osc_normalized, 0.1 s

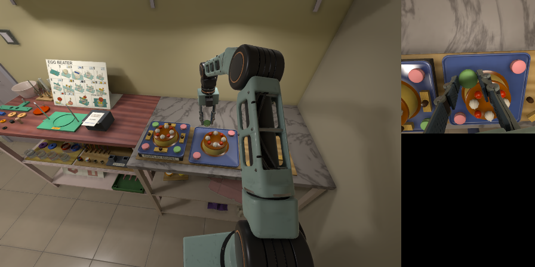R 643 27 112, -1 0 -100, 1 -100 0, 40. Base. Camera -1 127 694, 69 -7 -72, -10 -99 0

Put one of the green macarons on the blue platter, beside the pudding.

[0.018, 0.060, -0.091, 0.000, 0.000, 0.000, 0.43, 0.000, 0.000, 0.000]
